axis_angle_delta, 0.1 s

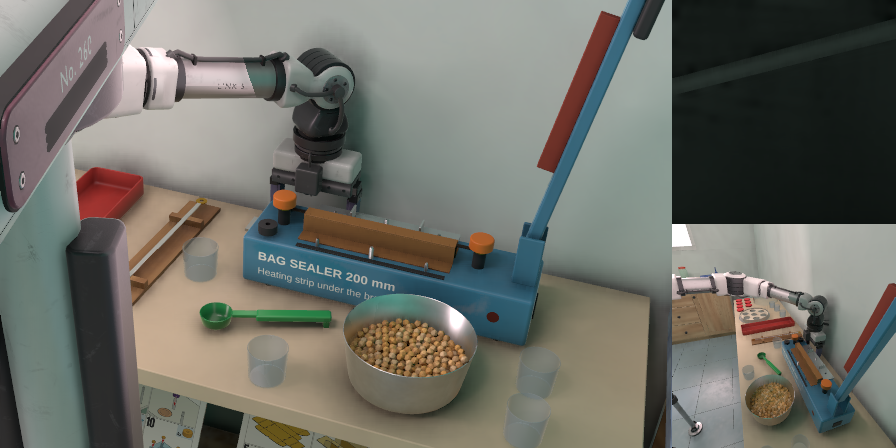R 815 -276 19, 0 0 -100, -26 -96 0, 94. Base. Camera -300 -310 710, 85 0 -52, 4 -100 7

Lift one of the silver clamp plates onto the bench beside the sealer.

position: 0.0 0.0 0.0; rotation: -0.28 0.96 0.00 0.1; gripper: 10.7
base: 0.0 0.0 0.0
